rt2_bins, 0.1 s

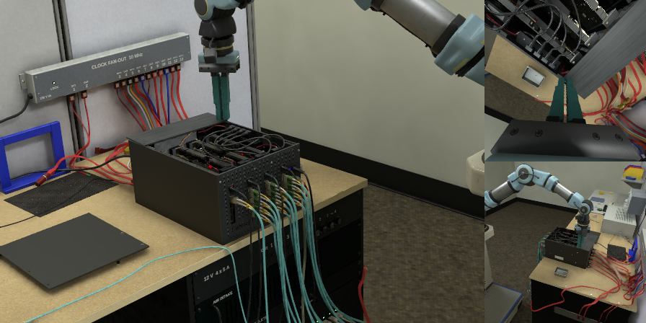R 286 -773 160, -1 0 -100, 53 -85 0, 4. Camera 1373 496 720, -62 -69 -37, -73 68 -6

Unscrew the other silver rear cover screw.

0 128 128 128 127 128 173 255
